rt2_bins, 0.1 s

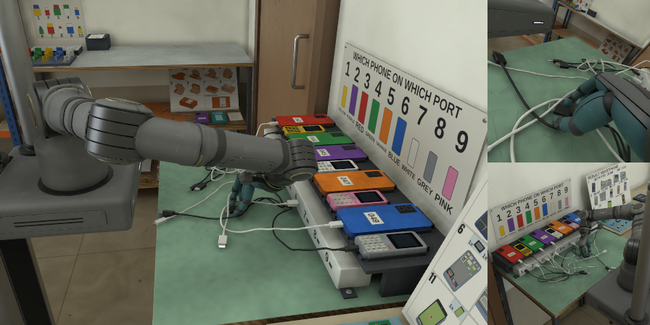R 393 -61 12, -38 -1 -93, -16 98 6, 11, tips 15 24 104, 12 59 106, 5 36 63. Base. Camera 297 -776 502, 14 88 -46, 99 -15 1

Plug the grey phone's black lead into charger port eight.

0 128 127 128 128 128 132 214 128 127 128 128 128 128 128 128 128 128 128 128
